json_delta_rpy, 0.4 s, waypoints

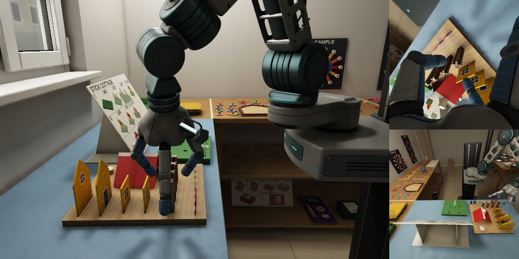R 476 222 123, 2 -29 -96, 100 8 0, 54, tips 0 -34 158, 124 0 138, 0 39 158, -124 0 138. Base. Camera 376 774 382, 8 -95 -29, -100 -8 -1

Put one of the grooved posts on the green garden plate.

{"arm": {"position": {"x": 0.7, "y": 0.7, "z": -4.2}, "rotation": {"roll": 0.1, "pitch": 0.0, "yaw": 0.0}, "grip": 0.12, "thumb": {"thumb_x": 0.0, "thumb_y": 19.2, "thumb_z": -6.0}, "index": {"index_x": -3.0, "index_y": 0.0, "index_z": 2.0}, "middle": {"middle_x": 0.0, "middle_y": -26.4, "middle_z": -7.9}, "ring": {"ring_x": 3.0, "ring_y": 0.0, "ring_z": 3.0}}}
